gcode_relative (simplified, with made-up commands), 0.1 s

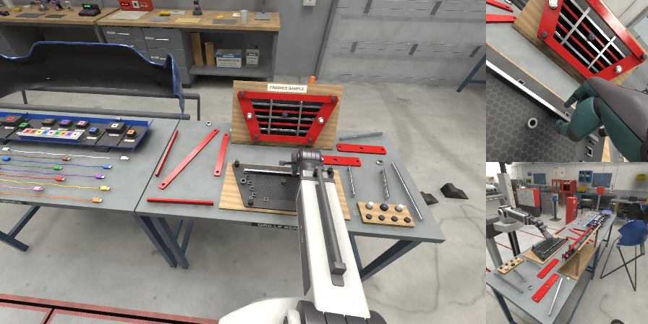R 657 -91 72, 3 -1 -100, 98 -18 3, 13, tips 15 25 122, 15 70 123, 7 36 87, -9 31 79, -18 32 70. Base. Head -3 47. Camera 36 171 802, 68 -4 -73, -5 -100 0

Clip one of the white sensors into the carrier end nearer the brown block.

G91 G1 X-0.7 Y-0.9 Z0.4 A0.1 B-0.1 C0.0 S13.3
M100 (base) -12.4 -17.0 -0.9
